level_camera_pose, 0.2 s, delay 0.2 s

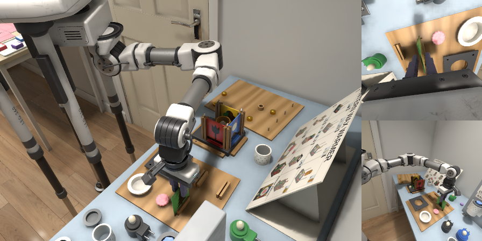R -57 657 449, 0 100 0, -82 0 57, 19. Base. Camera 754, -6 66 75, 100 8 0
R486664362500600500418500557019 B500500500

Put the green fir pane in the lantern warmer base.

R486666362500600500418500557000
